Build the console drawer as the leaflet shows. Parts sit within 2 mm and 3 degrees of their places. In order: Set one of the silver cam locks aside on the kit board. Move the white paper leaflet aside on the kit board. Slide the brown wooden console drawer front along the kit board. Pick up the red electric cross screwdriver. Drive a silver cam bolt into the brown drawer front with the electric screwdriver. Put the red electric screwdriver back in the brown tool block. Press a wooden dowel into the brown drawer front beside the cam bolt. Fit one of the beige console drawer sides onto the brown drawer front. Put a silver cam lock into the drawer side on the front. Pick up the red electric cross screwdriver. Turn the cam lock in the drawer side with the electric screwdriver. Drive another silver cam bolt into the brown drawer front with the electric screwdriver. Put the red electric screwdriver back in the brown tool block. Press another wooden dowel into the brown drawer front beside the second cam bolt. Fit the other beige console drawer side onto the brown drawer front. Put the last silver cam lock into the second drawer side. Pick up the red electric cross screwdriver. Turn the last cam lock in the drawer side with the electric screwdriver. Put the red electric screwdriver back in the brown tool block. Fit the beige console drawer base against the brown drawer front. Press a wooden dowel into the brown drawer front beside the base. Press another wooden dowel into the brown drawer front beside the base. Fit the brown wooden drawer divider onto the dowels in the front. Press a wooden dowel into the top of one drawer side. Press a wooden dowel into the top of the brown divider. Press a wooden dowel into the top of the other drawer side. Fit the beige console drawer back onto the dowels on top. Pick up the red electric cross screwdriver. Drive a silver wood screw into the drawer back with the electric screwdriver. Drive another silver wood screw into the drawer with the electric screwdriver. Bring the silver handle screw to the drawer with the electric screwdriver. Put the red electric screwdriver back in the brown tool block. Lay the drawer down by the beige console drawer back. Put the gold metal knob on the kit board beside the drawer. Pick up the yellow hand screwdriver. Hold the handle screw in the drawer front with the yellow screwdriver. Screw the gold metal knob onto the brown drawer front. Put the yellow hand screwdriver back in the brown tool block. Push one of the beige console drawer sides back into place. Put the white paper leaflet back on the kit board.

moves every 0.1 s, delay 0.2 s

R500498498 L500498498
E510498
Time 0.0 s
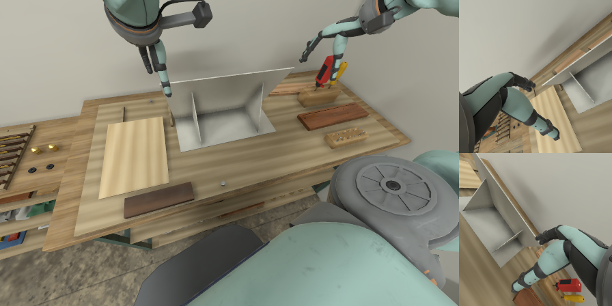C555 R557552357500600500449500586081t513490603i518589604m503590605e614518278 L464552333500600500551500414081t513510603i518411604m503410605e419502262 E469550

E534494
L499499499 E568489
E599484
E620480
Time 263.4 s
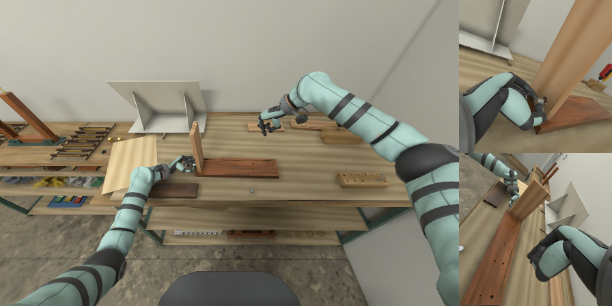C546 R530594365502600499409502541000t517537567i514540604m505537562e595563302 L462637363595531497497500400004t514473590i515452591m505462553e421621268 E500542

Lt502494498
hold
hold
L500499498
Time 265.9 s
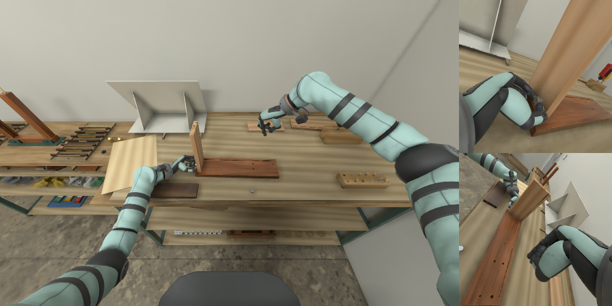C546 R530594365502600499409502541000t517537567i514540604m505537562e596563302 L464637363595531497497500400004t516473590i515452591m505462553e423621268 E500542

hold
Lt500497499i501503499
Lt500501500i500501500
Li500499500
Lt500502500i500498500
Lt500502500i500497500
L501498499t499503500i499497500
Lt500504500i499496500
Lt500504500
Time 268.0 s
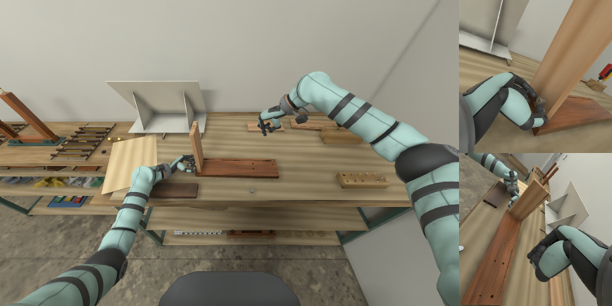C546 R530594365502600499409502541000t517537567i514540604m505537562e595563302 L462637363595531497497500400010t515476590i515444592m505464563e422621268 E500542

L500498489
L502498492i500502499
L504498496
L505498498i500503499
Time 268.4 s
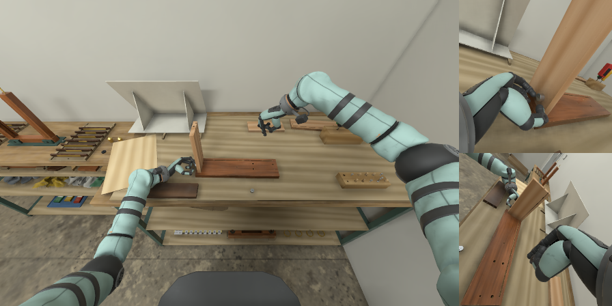C546 R530594365502600499409502541000t517537567i514540604m505537562e595563301 L461636359595531497497500400011t515476590i514442593m505464563e420622264 E500542

L504498498i500503499
L503498498i500504499
L503498498
L503498498
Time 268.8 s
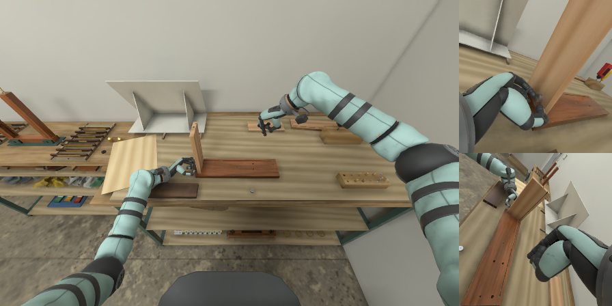C546 R530594365502600499409502541000t517537567i514540604m505537562e596563301 L463636359595531497497500400010t515476590i514443592m505464563e421622264 E500542

L503498499
Li500502499
hold
L501498498
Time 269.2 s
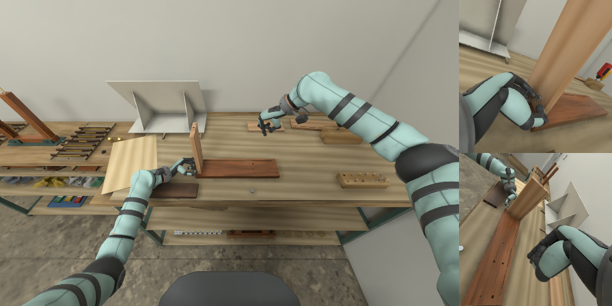C546 R530594365502600499409502541000t517537567i514540604m505537562e595563301 L464636359595531497497500400009t515476590i515445591m505464563e421623264 E500542

hold
R500498498501501500500 L498497498
R501498498505505503500 L488493499
R501498497508510507500 L477486500i500501500
R501498496510512509500 L475472501500499502500
R501498497511512509500 L480460503498497504500i500499501
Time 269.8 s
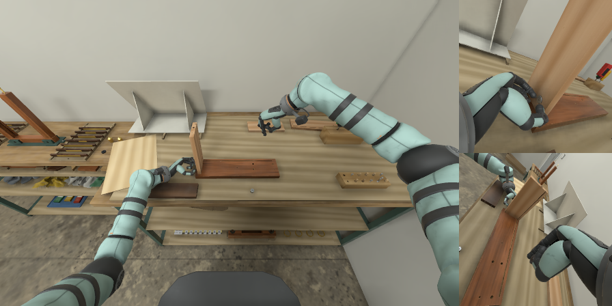C546 R530594365500600502410499544000t517537567i514540604m505537562e597564300 L462635359595531497497500400009t515476590i515446591m505464563e420622263 E500542

R501498497511512509500 L489460506496495508500e480488508
R500499497511513510500 L497464510495492512500e484487512
R501499497511513510500 L501466512495491514500e486484517
R501500497511512509500 L502468511494491514500e488482520
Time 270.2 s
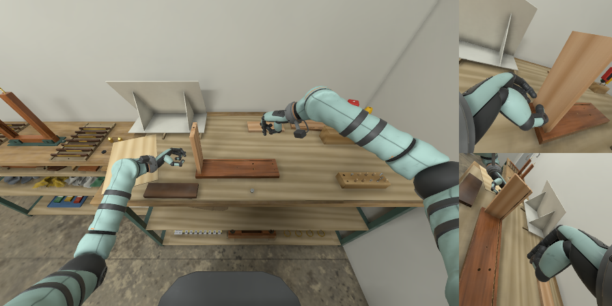C546 R530593365489598519421480558000t517537567i514540605m505537562e605569294 L453621361593537500501496400009t515476590i515445592m505464563e411618265 E500542

R500499497511512509500 L502469511494490514500
R500499497511512509500 L502469512494490514500
R500499497511512509500 L502471512494491514500
R500499498511513509500 L503473512494491514500
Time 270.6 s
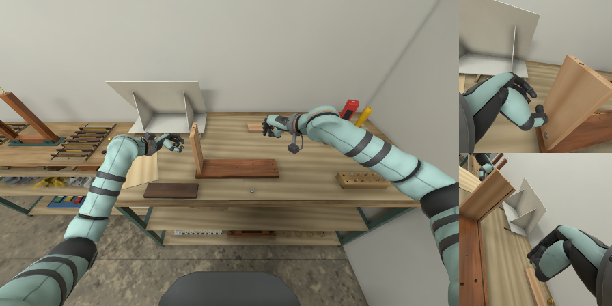C546 R530593365479590539440457567000t517537567i514540605m505537562e609580285 L454607368580559509519489402009t515476590i515445592m505464563e404608277 E500542

R500499498511513509500 L503475512494490514500
R500499497511513508500 L502478511494490514500
R499500497511513508500 L502480511495491514500
R499499497511512509500 L503481512495491514500
